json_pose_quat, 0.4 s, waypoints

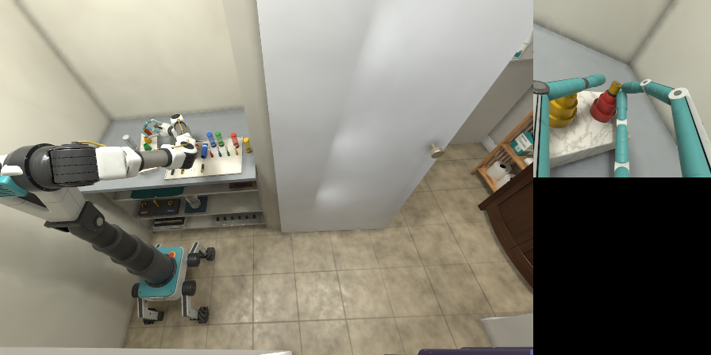R 691 17 85, 38 92 -13, 92 -38 3, 17, tips 0 -32 200, 6 3 200, -6 3 200. Base. Camera -407 -776 998, 59 7 -81, -2 -100 -9
{"arm": {"position": [0.691, 0.017, 0.085], "rotation": [0.358, -0.618, -0.427, -0.554], "gripper": 0.017, "thumb": [0.000, -0.032, 0.200], "index": [0.006, 0.003, 0.200], "middle": [-0.006, 0.003, 0.200]}, "base": [0.000, 0.000, 0.000]}

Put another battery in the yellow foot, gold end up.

{"arm": {"position": [0.631, -0.062, 0.168], "rotation": [0.423, -0.672, -0.466, -0.390], "middle": [-0.005, 0.002, 0.199]}}
